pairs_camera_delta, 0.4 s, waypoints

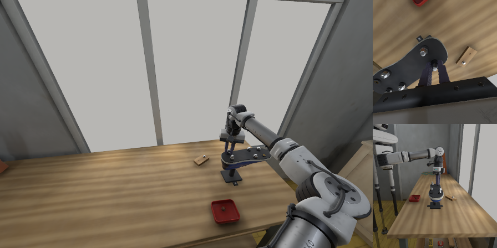R 222 143 665, 1 87 49, -98 -9 18, 16. Base. Camera 628, 0 -87 -49

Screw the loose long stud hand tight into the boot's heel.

position x=+0 y=+0 z=+0 rotation rx=+0.0 ry=+4.0 rz=+2.2 grip=-16 | base forward=+0 left=+0 turn_left=+0.0
